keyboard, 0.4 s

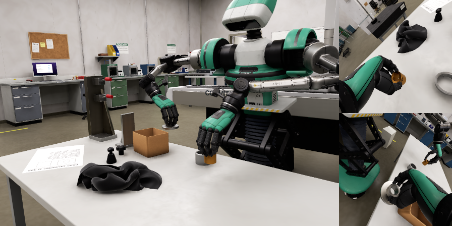R -5 256 1215, 9 99 9, 72 0 -69, 36, tips 15 21 124, 22 72 126, 4 72 126, -12 65 121, -27 67 109. L 123 270 815, -4 100 6, 86 1 51, 32, tips 15 -24 124, 21 -71 126, 3 -71 126, -12 -64 122, -28 -66 109. Camera 365, -1 17 98, 100 3 0

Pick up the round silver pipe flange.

R> a2 r1 w4 x15 thumb 0 -2 1 index 0 1 0 middle -1 1 0 L> a4 r5 w91 e9 x15 thumb -1 3 2 index 0 -2 0 middle 0 -1 0
